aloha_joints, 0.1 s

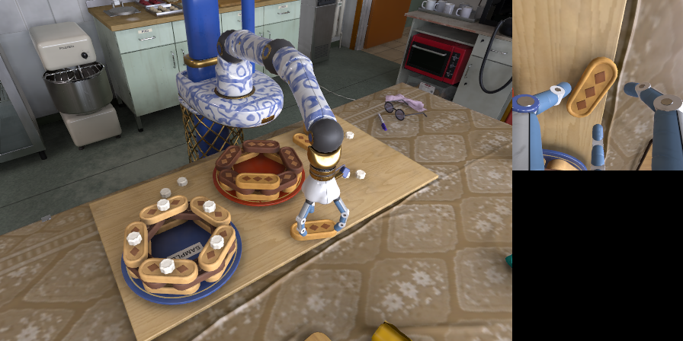R joints 6 73 -28 37 28 69 2, 708 -166 65, 8 -2 -100, 90 -43 8, 86, tips 0 -51 147, 44 26 147, -44 26 147. Torso joints 512. Base. Camera 1100 -638 706, -64 45 -62, 58 81 -1
[0.104, 1.279, -0.480, 0.653, 0.488, 1.200, 0.038, 0.60, 0.000, -0.051, 0.147, 0.044, 0.026, 0.147, -0.044, 0.026, 0.147, 0.512, 0.000, 0.000, 0.000]

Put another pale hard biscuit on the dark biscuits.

[0.105, 1.306, -0.484, 0.637, 0.493, 1.190, 0.084, 0.61, 0.000, -0.051, 0.147, 0.044, 0.026, 0.147, -0.043, 0.026, 0.146, 0.512, 0.000, 0.000, 0.000]
